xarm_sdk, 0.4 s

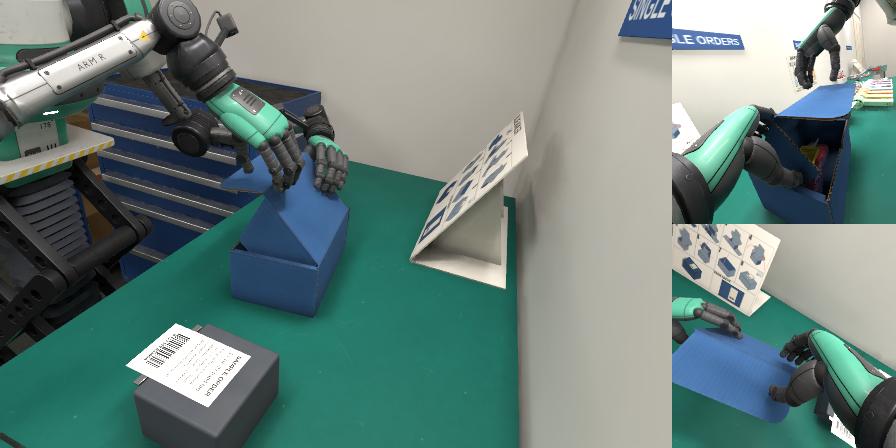R 504 -20 1021, -6 28 -96, 100 3 -5, 49, tips 15 16 124, 21 79 125, 4 80 125, -12 81 121, -28 83 109. L 527 125 939, 3 -69 -72, -59 57 -57, 79, tips 14 0 124, 21 -97 125, 4 -91 125, -12 -86 122, -28 -88 109. Base. Camera 742 -534 1244, -20 85 -48, 96 28 9
right.set_servo_cartesian([504.5, -19.9, 1021.4, -176.9, -16.1, 91.0])
right.set_gripper_position(432)
right.move_thumb(15.4, 16.2, 124.5)
right.move_index(20.7, 79.4, 125.5)
right.move_middle(4.1, 80.5, 125.3)
right.move_ring(-12.5, 80.9, 121.3)
right.move_little(-27.6, 82.5, 109.1)
left.set_servo_cartesian([527.5, 125.3, 938.8, -141.8, -22.9, -151.1])
left.set_gripper_position(696)
left.move_thumb(14.2, -0.2, 124.4)
left.move_index(20.8, -96.9, 124.8)
left.move_middle(4.1, -90.9, 125.2)
left.move_ring(-12.4, -86.1, 121.6)
left.move_little(-27.7, -88.4, 109.1)
base.move(0.0, 0.0, 0.0)

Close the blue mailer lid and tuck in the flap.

right.set_servo_cartesian([502.3, -4.0, 994.1, -183.2, -14.5, 92.5])
right.set_gripper_position(461)
right.move_thumb(15.1, 13.7, 124.4)
right.move_index(20.7, 80.2, 125.4)
right.move_middle(4.1, 80.4, 125.3)
right.move_ring(-12.5, 80.6, 121.3)
right.move_little(-27.6, 82.4, 108.9)
left.set_servo_cartesian([526.7, 129.5, 943.4, -141.8, -22.9, -151.1])
left.set_gripper_position(680)
left.move_thumb(14.7, -0.9, 124.5)
left.move_index(20.9, -95.3, 125.1)
left.move_middle(4.1, -90.5, 125.2)
left.move_ring(-12.3, -85.8, 121.6)
left.move_little(-27.6, -87.8, 109.1)
base.move(0.1, 0.0, 0.0)
